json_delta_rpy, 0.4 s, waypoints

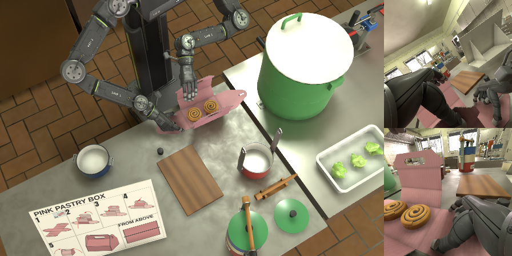R 470 -221 10, 15 69 -71, 98 -21 1, 49, tips 16 -2 103, 13 81 105, 5 37 62, -8 34 55, -17 33 50. L 440 -161 156, 34 -34 -88, -81 36 -45, 81, tips 12 12 103, 18 -89 104, 4 -90 105, -10 -90 102, -24 -88 86. Base. Camera 1170 -662 1628, -36 26 -90, 61 79 -1

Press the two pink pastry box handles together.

{"right": {"position": {"x": 1.2, "y": 1.0, "z": -2.2}, "rotation": {"roll": 0.0, "pitch": -0.7, "yaw": -0.2}, "grip": 0.57, "thumb": {"thumb_x": -6.9, "thumb_y": 2.6, "thumb_z": -0.2}, "index": {"index_x": -1.0, "index_y": -1.1, "index_z": -1.2}, "middle": {"middle_x": 0.0, "middle_y": -0.1, "middle_z": 0.3}, "ring": {"ring_x": 0.0, "ring_y": 0.1, "ring_z": 0.3}, "little": {"little_x": -0.5, "little_y": -0.1, "little_z": 0.6}}, "left": {"position": {"x": 82.9, "y": -8.2, "z": -3.9}, "rotation": {"roll": 2.9, "pitch": -1.6, "yaw": 13.7}, "thumb": {"thumb_x": 1.0, "thumb_y": -2.8, "thumb_z": 1.0}, "index": {"index_x": -0.1, "index_y": 0.2, "index_z": 0.2}, "middle": {"middle_x": 0.0, "middle_y": -0.1, "middle_z": 0.0}, "little": {"little_x": 0.5, "little_y": 0.0, "little_z": -0.2}}, "base": {"forward": -0.1, "left": 0.2, "turn_left": 0.0}}
